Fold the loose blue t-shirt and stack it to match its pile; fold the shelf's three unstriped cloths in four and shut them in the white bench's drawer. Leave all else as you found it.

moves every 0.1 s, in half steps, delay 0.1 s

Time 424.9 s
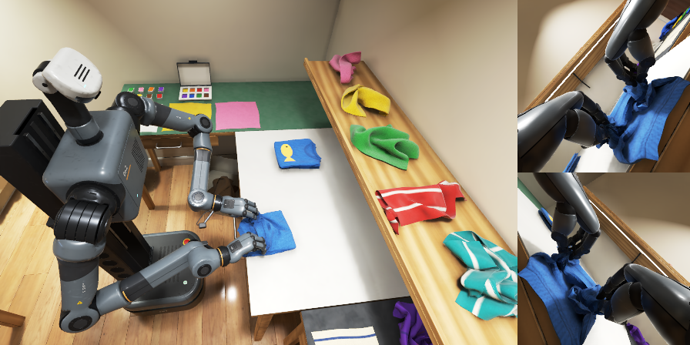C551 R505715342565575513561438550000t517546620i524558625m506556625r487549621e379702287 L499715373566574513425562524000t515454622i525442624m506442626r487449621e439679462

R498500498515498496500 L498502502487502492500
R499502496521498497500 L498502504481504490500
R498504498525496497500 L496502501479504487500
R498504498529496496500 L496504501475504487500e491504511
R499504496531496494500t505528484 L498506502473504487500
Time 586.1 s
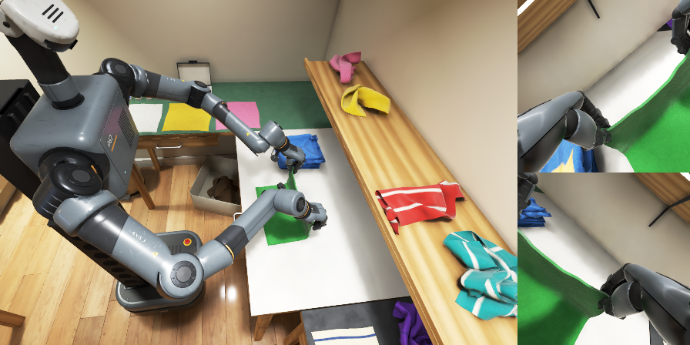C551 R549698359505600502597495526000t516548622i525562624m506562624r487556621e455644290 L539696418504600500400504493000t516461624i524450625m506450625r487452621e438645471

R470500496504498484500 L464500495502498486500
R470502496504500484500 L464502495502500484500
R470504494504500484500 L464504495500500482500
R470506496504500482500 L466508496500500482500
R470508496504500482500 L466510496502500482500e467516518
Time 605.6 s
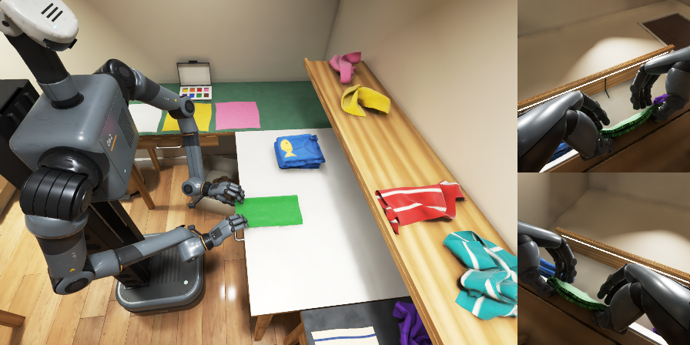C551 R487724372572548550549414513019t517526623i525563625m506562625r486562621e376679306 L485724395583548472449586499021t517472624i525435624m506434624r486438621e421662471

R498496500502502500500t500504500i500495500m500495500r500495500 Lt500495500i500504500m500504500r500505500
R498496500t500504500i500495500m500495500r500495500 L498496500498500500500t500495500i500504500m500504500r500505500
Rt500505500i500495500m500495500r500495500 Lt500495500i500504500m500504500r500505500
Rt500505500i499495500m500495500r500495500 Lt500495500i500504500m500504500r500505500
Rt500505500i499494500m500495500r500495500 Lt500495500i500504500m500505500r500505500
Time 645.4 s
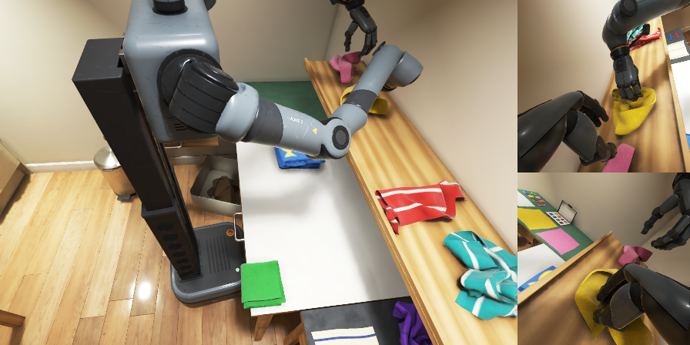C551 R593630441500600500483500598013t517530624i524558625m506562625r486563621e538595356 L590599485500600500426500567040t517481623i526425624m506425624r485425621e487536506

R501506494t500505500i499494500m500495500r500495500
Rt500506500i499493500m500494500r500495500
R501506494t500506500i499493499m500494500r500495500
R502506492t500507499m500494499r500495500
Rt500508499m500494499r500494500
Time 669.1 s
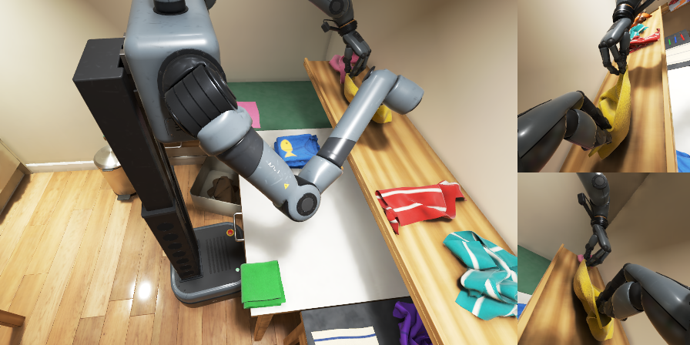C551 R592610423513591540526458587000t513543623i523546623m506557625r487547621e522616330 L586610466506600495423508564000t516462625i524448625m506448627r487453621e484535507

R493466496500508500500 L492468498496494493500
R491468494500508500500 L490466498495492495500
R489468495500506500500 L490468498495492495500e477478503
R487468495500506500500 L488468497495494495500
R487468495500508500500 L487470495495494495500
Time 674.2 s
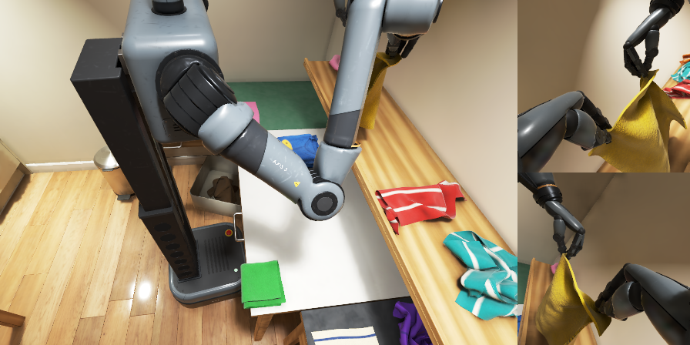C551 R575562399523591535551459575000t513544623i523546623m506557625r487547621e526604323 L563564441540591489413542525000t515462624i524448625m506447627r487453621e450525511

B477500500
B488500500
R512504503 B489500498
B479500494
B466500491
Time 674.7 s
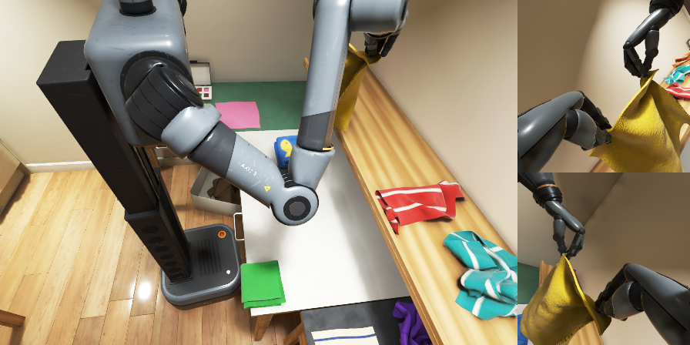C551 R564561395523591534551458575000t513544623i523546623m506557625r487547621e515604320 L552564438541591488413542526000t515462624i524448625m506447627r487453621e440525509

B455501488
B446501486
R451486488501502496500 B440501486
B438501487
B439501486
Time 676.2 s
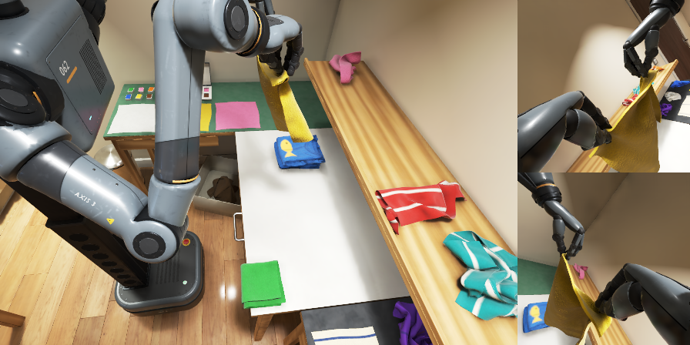C551 R508560372527591532558458570000t513544623i523546623m506557625r487547621e455604302 L500563415540590485416543534000t515462624i524448625m506447627r487453621e397525496

hold
hold
hold
hold
hold
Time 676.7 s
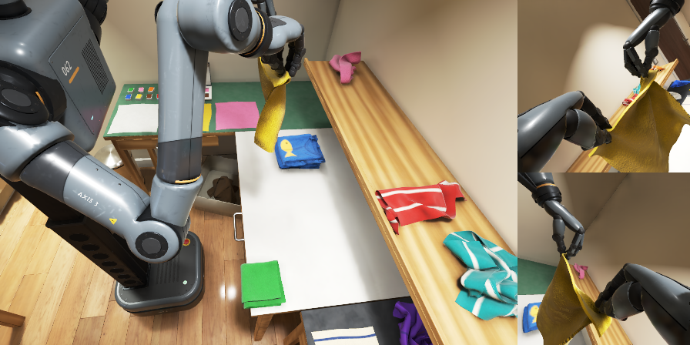C551 R508560372527591532558458570000t513544623i523546623m506557625r487547621e455604302 L500563415540590485416543534000t515462624i524448625m506447627r487453621e397525496

R502504500 L502504500
R502510500e500510500 L502510500e500510500
R500520500e502520500 L500520500e500522500
R498530500e502532500 L498530500e500532500
R498540500e500540500 L498540500e500540500
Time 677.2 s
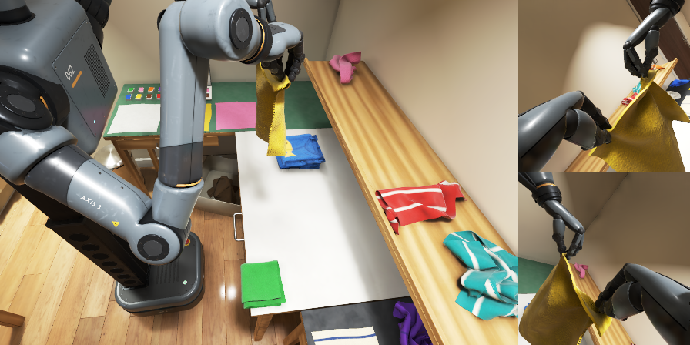C551 R509565372527591532558458570000t513544623i523546623m506557625r487547621e455608301 L501568415540590485416543534000t515462624i524448625m506447627r487453621e398529496

R500548500e496546499 L500548500e502544500
R502550500e494548499 L502552500e502544500
R502546500e498544500 L502546500e502542500
R500544500e498542500 L500544500e500542500
R498540500e500540500 L498538500e500542500
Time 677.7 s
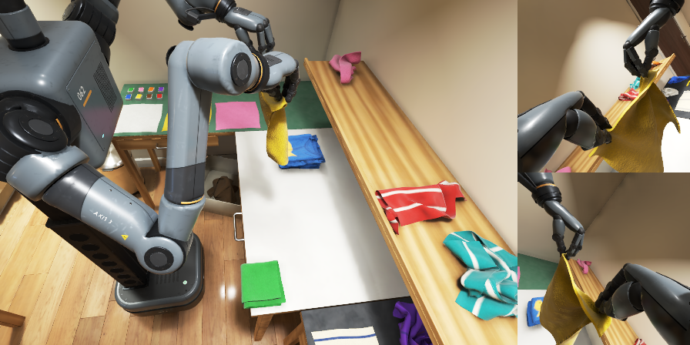C551 R509578372527591532558458570000t513544623i523546623m506557625r487547621e454621301 L501581415540590485416543534000t515462624i524448625m506447627r487453621e398541496

R498538500e500538500 L498538500e500540500
R498536500e502538500 L498538500e500538500
R500538500e500538500 L500538500e500540500
R500538500e502538500 L500536500e500540500
R500542500e500540500 L500540500e500540500
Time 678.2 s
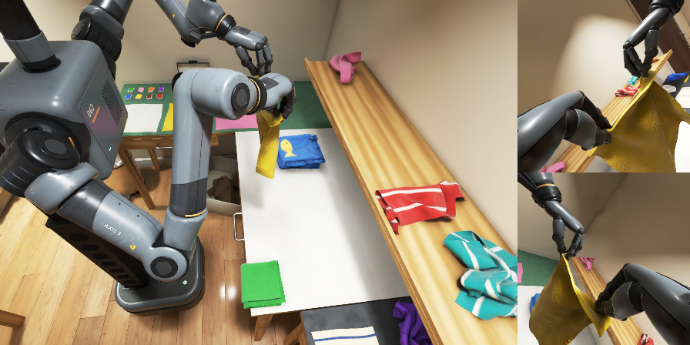C551 R509589372527591532558458570000t513544623i523546623m506557625r487547621e454632301 L501592415540590485416543534000t515462624i524448625m506447627r487453621e398552496

R500538500e502540500 L500538500e500540500
R500538500e502540500 L498540500e500540500
R498540500e500540500 L500540500e500540500
R498540500e500540500 L500540500e500540500
R500540500e500540500 L500540500e500540500
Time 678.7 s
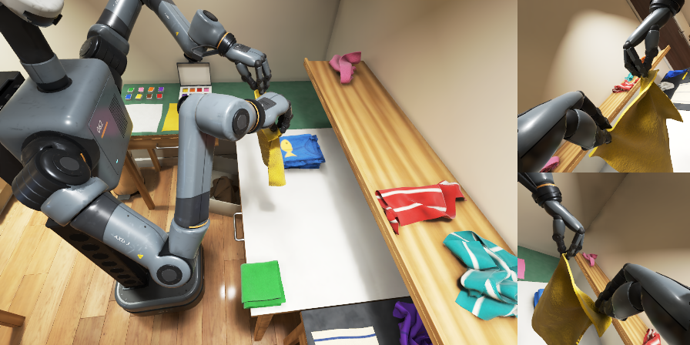C551 R509600372527591532558458570000t513544623i523546623m506557625r487547621e454643301 L501603415540590485416543534000t515462624i524448625m506447627r487453621e398563496

R500540500e500540500 L498540500e500540500
R500534500e504536501 L498534500e498538500
R500522500e508528503 L500522500e496532497
R500510500 L500512500e498518500
hold
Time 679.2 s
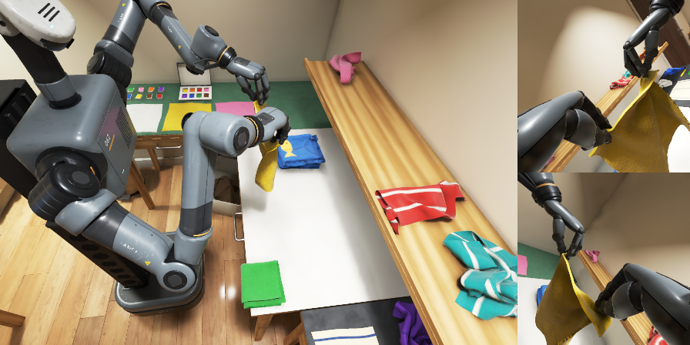C551 R509608372527591532558458570000t513544623i523546623m506557625r487547621e455651302 L501611415540590485416543534000t515462624i524448625m506447627r487453621e397572496

R498500498
hold
L500500500
hold
hold
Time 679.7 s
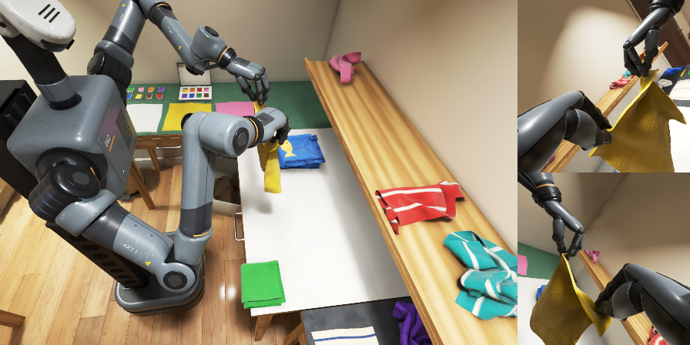C551 R509608372527591532558458570000t513544623i523546623m506557625r487547621e455651302 L501610415540590485416543534000t515462624i524448625m506447627r487453621e398572496

hold
hold
hold
hold
hold
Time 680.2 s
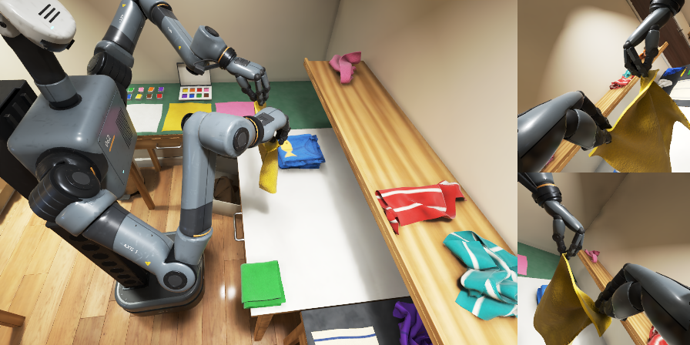C551 R509608372527591532558458570000t513544623i523546623m506557625r487547621e455651302 L501610415540590485416543534000t515462624i524448625m506447627r487453621e398572496

hold
hold
hold
hold
hold
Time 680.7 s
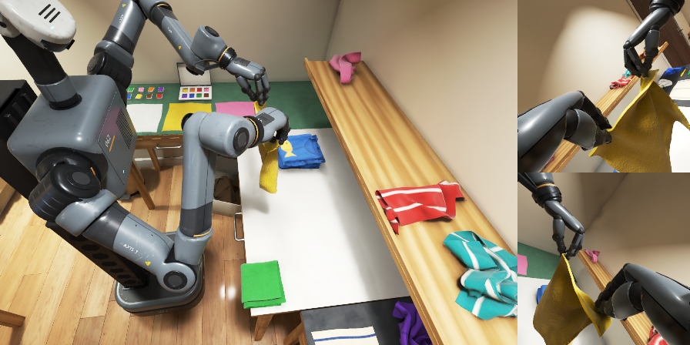C551 R509608372527591532558458570000t513544623i523546623m506557625r487547621e455651302 L501610415540590485416543534000t515462624i524448625m506447627r487453621e398572496

hold
hold
hold
hold
hold
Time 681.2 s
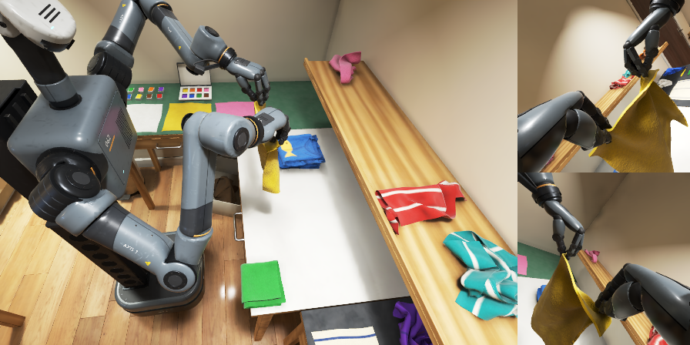C551 R509608372527591532558458570000t513544623i523546623m506557625r487547621e455651302 L501610415540590485416543534000t515462624i524448625m506447627r487453621e398572496

hold
hold
hold
hold
hold
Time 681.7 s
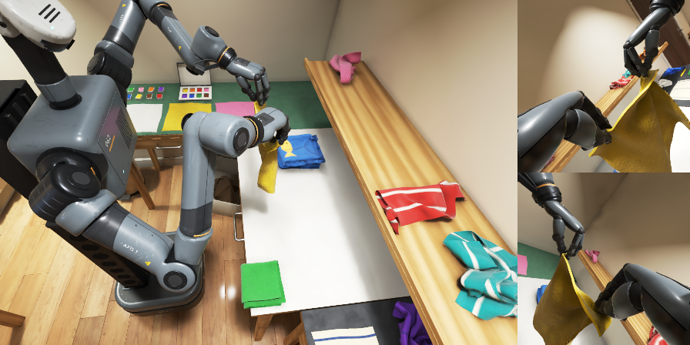C551 R509608372527591532558458570000t513544623i523546623m506557625r487547621e455651302 L501610415540590485416543534000t515462624i524448625m506447627r487453621e398572496

hold
hold
hold
hold
hold
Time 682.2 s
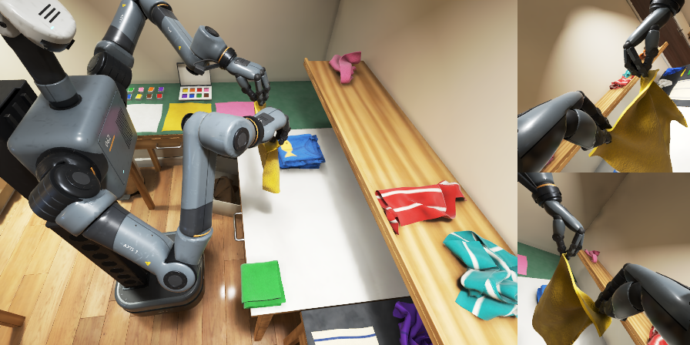C551 R509608372527591532558458570000t513544623i523546623m506557625r487547621e455651302 L501610415540590485416543534000t515462624i524448625m506447627r487453621e398572496

hold
hold
hold
hold
hold
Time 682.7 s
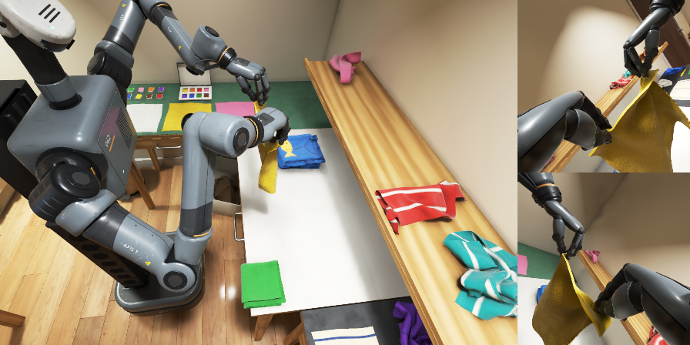C551 R509608372527591532558458570000t513544623i523546623m506557625r487547621e455651302 L501610415540590485416543534000t515462624i524448625m506447627r487453621e398572496

Le503512505
Le507522509
Le509526509
Le509526509
Le509526509
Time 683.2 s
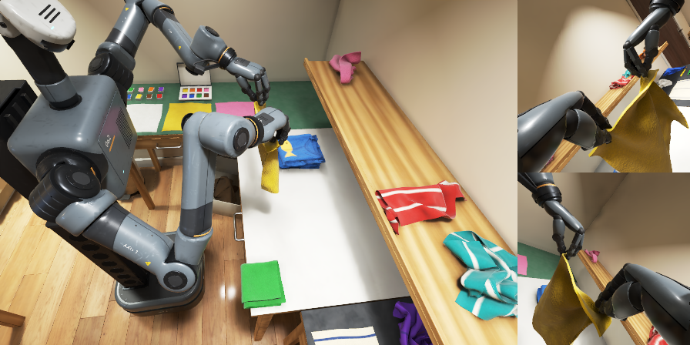C551 R509608372527591532558458570000t513544623i523546623m506557625r487547621e455651302 L501611415540590485416543534000t515462624i524448625m506447627r487453621e399577498

Le509528509
Le509526507
Le509526507
L500500500e511528506
Le513532506
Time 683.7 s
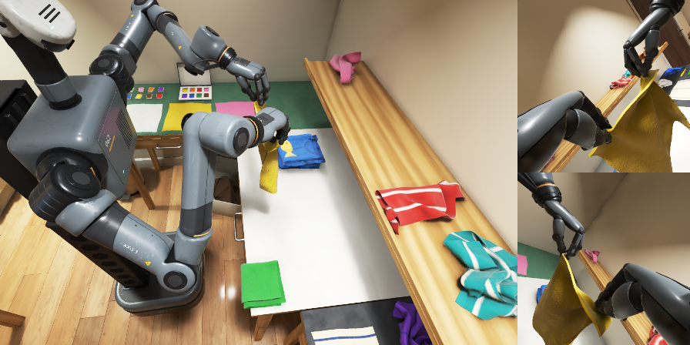C551 R509608372527591532558458570000t513544623i523546623m506557625r487547621e455651302 L501610415540590485416543534000t515462624i524448625m506447627r487453621e402585500

Le513534506
Le513538506
Le516540504
L500500498502500500500e518540504
Le520544503
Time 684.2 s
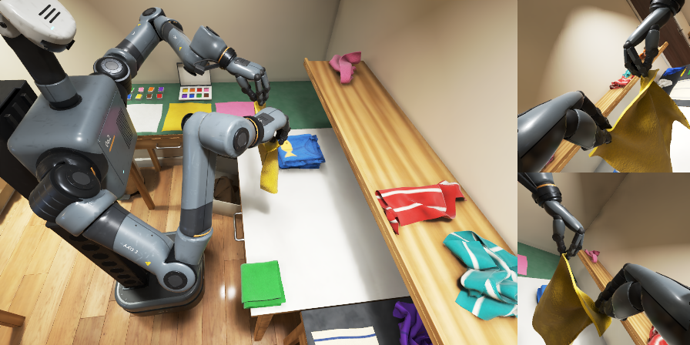C551 R509608372527591532558458570000t513544623i523545623m506557625r487547621e455651302 L501610415540590485416543534000t515462624i524448625m506447627r487453621e406595502

Le522554501
L498500498e527562496
Re500500500 Le527568494
Le530574488
Le533576480
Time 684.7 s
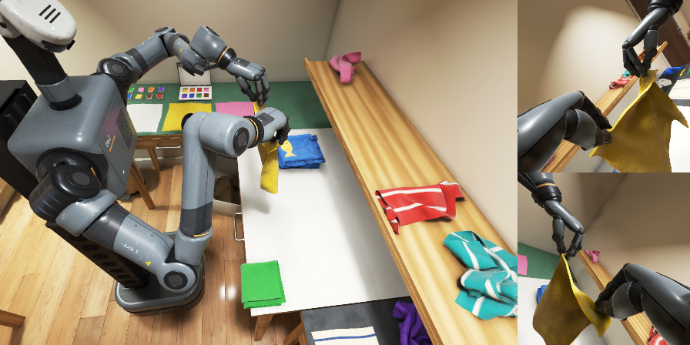C551 R509608372527591532558458570000t513544623i523545623m506557625r487547621e455651302 L501610415540590485416543534000t515462624i524448625m506447627r487453621e413612501

R500500500 Le532576476
L500500498e533576468
Le534582460
Le532576454
L500498498e534570446
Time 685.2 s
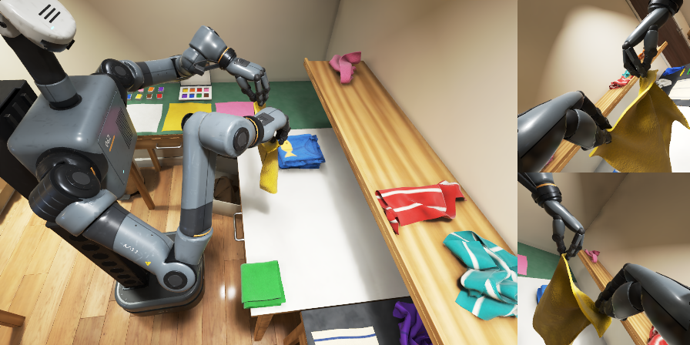C551 R509608372527591532558458570000t513544623i523545623m506557625r487547621e455651302 L501611415540591485416542533000t515462624i524448625m506447627r487453621e422634491

Le533570438
L500500498500502498500e527566431
R498506498500498500500 L498504498502500500500e519546448
R495514495500496502500 L497512495e507520477
R491520495499496504500 L495516493502496502500e499508496
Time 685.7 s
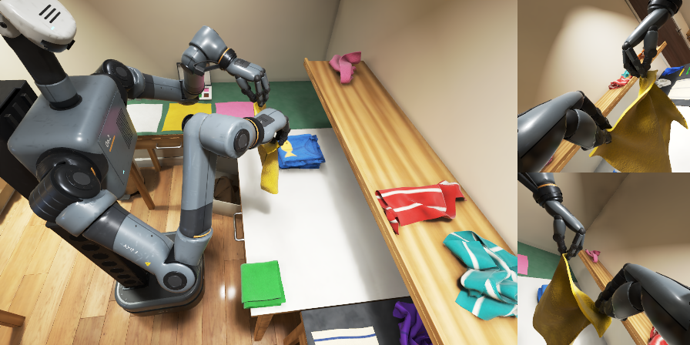C551 R508610371526591532557458571000t513544623i523545623m506557625r487547621e454652301 L501612415539591485416542533000t515462624i524448625m506447627r487453621e428648477

R489526494499494504500 L493518493501496504500
R489530492499494504500 L493520495501496504500
R489532490497494504500 L493524493501498504500
R489532490497492504500 L491526493501496504500
R487534490499490506500 L491528493501496506500
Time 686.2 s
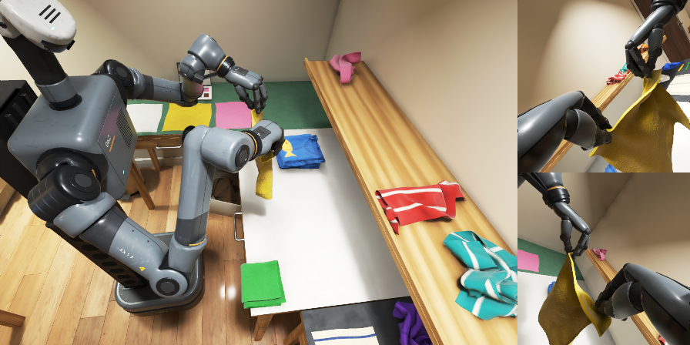C551 R505618369521592533555462574000t513544623i523545623m506557625r487547621e449657299 L499618413536592488413538531000t515462624i524448625m506447627r487453621e426650477

R487536492499490506500 L491528491501496506500
R487540492497492506500 L489530490501496506500
R485542490497492506500 L489532492501496506500
R483540490499490506500 L489532492503494506500
R483542492499490506500 L487532492503494506500
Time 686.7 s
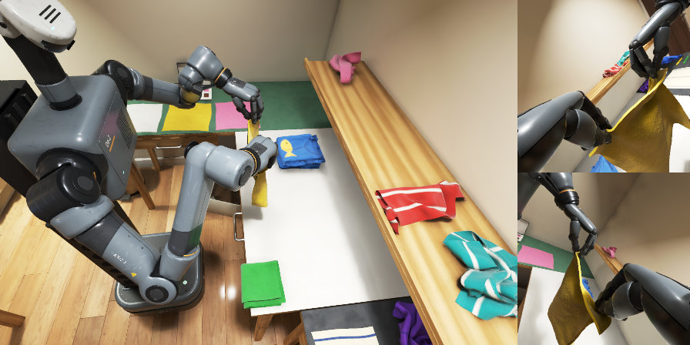C551 R501629366513594533550465580000t513544623i523545623m506557625r487547621e442663297 L496627411531595491409532527000t515462624i524448625m506447627r487453621e424653477

R483544492497490506500 L487532492501494506500
R483544492497490506500 L487532492501494506500
R483544492499490506500 L487534492501496506500
R483544492499488506500 L487534492503496506500e489518488
R483546492497488508500 L485534494503494508500e490522485
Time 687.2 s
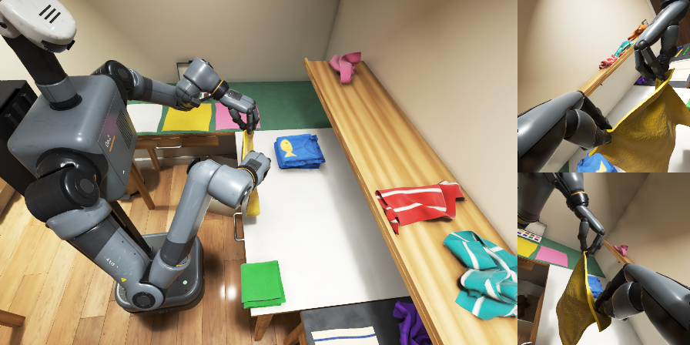C551 R496641364504594533543469585000t513544623i523545623m506557625r487547621e433668295 L492636409526596494406526523000t515462624i524448625m506447627r487453621e421656476

R483546492495490507500 L485532494501494508500
R481544493495490507500e476514499 L485532492501494506500
R480542495497490508500 L485532494501496506500
R482542496497490508500 L484532496501496506500
R482542496497490508500 L484530496501494506500
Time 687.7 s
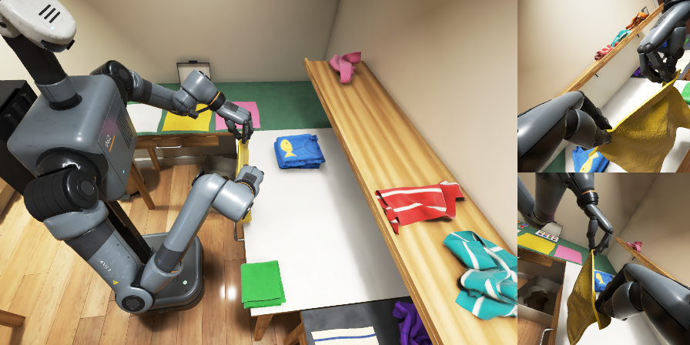C551 R491654362495596529536475590000t513544623i523545623m506557625r487547621e426671294 L488645407520598496404520519000t515462624i524448625m506447627r487453621e418660474

R483542494497490506500 L483530494501494506500
R485540494497490506500 L485528494501496506500
R484536496497492506500t510536479 L484526496501496506500
R484536496497492506500 L484526496501496506500
R484534498497492506500 L486524496501496504500
